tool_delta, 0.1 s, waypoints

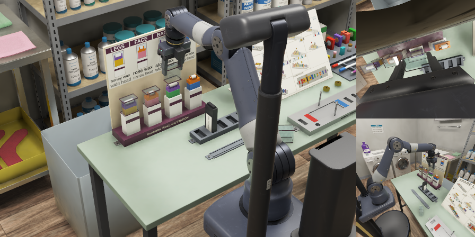R -39 1014 1698, -10 98 14, 83 0 56, 57. Base. Camera 1245, -1 59 81, 100 2 0

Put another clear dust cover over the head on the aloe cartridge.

R498500509500501502497 B500500500
